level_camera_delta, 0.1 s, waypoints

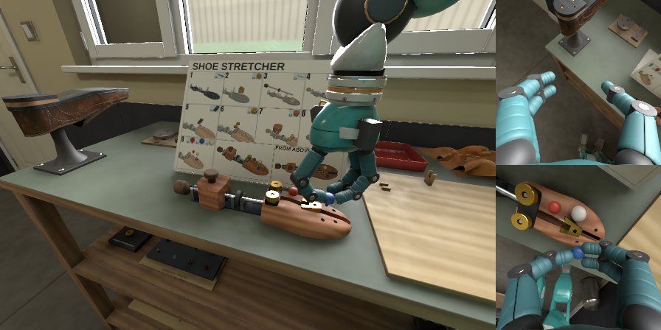R 126 186 241, 0 100 -1, 97 0 22, 10, tips 0 -15 130, 12 12 131, -12 11 130. L -395 -4 263, -23 79 57, 93 0 37, 69, tips 0 44 145, 12 -43 147, -12 -43 147. Base. Head -7 28. Camera 255, 0 46 89, 100 0 0

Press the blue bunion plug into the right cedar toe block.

R499504499500501500490t500504498i500495497m500497498 L500500500500500500501t500500500i500500500m500500500 B500500500 E504500
